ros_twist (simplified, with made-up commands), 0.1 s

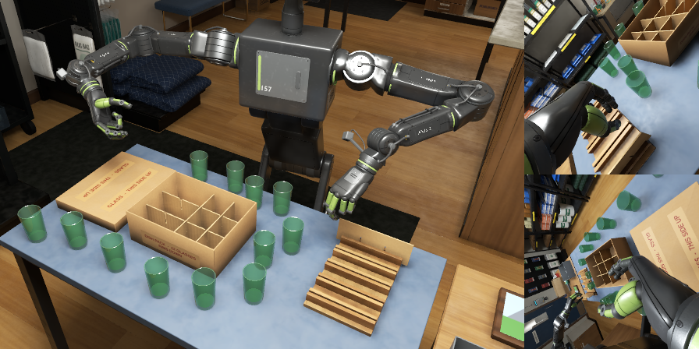R 372 -391 295, 2 100 1, 57 -1 -82, 64, tips 15 7 125, 24 86 125, 6 86 125, -10 40 66, -22 39 59. L 379 256 152, 5 -3 -100, -84 53 -5, 20, tips 14 -29 125, 23 -65 125, 6 -64 125, -10 -40 66, -21 -39 60. Base. Camera 1361 344 981, -77 -24 -60, -32 95 3

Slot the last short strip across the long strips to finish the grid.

right_twist: {linear: {x: 0.000, y: 0.000, z: 0.000}, angular: {x: 0.00, y: 0.00, z: 0.00}}
right_gripper: {position: 0.064}
right_thumb: {thumb_x: 0.000, thumb_y: 0.000, thumb_z: 0.000}
right_index: {index_x: 0.000, index_y: 0.000, index_z: 0.000}
right_middle: {middle_x: 0.000, middle_y: 0.000, middle_z: 0.000}
right_ring: {ring_x: 0.000, ring_y: 0.000, ring_z: 0.000}
right_little: {little_x: 0.000, little_y: 0.000, little_z: 0.000}
left_twist: {linear: {x: -0.054, y: 0.263, z: -0.040}, angular: {x: -0.04, y: 0.03, z: 0.84}}
left_gripper: {position: 0.020}
left_thumb: {thumb_x: 0.000, thumb_y: 0.000, thumb_z: 0.000}
left_index: {index_x: 0.000, index_y: 0.000, index_z: 0.000}
left_middle: {middle_x: 0.000, middle_y: 0.000, middle_z: 0.000}
left_ring: {ring_x: 0.000, ring_y: 0.000, ring_z: 0.000}
left_little: {little_x: 0.000, little_y: 0.000, little_z: 0.000}
cmd_vel: {linear: {x: 0.000, y: 0.000}, angular: {z: 0.00}}
